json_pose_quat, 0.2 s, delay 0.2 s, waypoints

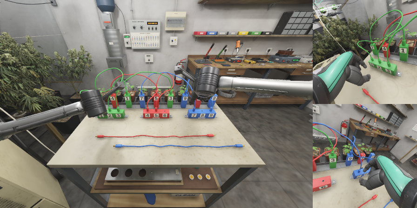R 565 -178 172, 32 10 -94, 73 -66 18, 12, tips 15 28 124, 15 67 126, 6 43 74, -10 40 66, -21 39 60. L 531 255 136, 39 5 -92, -56 -78 -28, 12, tips 15 -27 124, 15 -66 126, 6 -43 74, -10 -40 66, -21 -39 59. Base. Head 0 28. Camera 148 0 449, 81 0 -58, 0 -100 0
{"right": {"position": [0.565, -0.178, 0.172], "rotation": [0.022, 0.894, 0.414, 0.170], "gripper": 0.012, "thumb": [0.015, 0.028, 0.124], "index": [0.015, 0.067, 0.126], "middle": [0.006, 0.043, 0.074], "ring": [-0.010, 0.040, 0.066], "little": [-0.021, 0.039, 0.060]}, "left": {"position": [0.531, 0.255, 0.136], "rotation": [0.089, -0.926, 0.321, -0.179], "gripper": 0.012, "thumb": [0.015, -0.027, 0.124], "index": [0.015, -0.066, 0.126], "middle": [0.006, -0.043, 0.074], "ring": [-0.010, -0.040, 0.066], "little": [-0.021, -0.039, 0.059]}, "base": [0.000, 0.000, 0.000], "head": [-0.001, 0.492]}

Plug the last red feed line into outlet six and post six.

{"right": {"position": [0.548, -0.208, 0.141], "rotation": [0.114, 0.845, 0.523, 0.016], "index": [0.015, 0.066, 0.126]}, "left": {"position": [0.521, 0.261, 0.124], "rotation": [0.158, -0.879, 0.449, -0.035], "gripper": 0.013, "thumb": [0.015, -0.028, 0.124], "index": [0.015, -0.065, 0.125], "middle": [0.006, -0.044, 0.074], "little": [-0.020, -0.039, 0.058]}, "base": [0.000, 0.001, 0.000]}
